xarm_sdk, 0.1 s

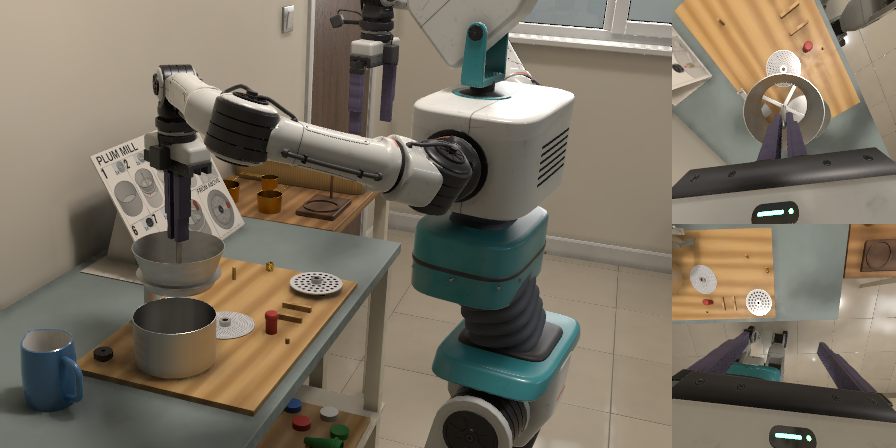R 345 -140 356, 0 0 -100, 0 -100 0, 128. L 485 307 219, 0 1 -100, -97 26 0, 9. Base. Camera -384 1357 738, 44 -83 -34, -87 -49 5
right.set_servo_cartesian([345.4, -140.2, 355.8, -179.9, 0.1, 0.0])
right.set_gripper_position(850)
left.set_servo_cartesian([484.8, 306.8, 218.6, -180.0, 0.4, -105.2])
left.set_gripper_position(62)
base.move(0.0, 0.0, 0.0)

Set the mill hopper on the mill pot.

right.set_servo_cartesian([345.3, -140.3, 355.8, -179.9, 0.1, 0.0])
left.set_servo_cartesian([479.8, 313.7, 219.6, -180.0, 0.4, -105.2])
left.set_gripper_position(0)
base.move(-0.1, 0.0, 0.0)
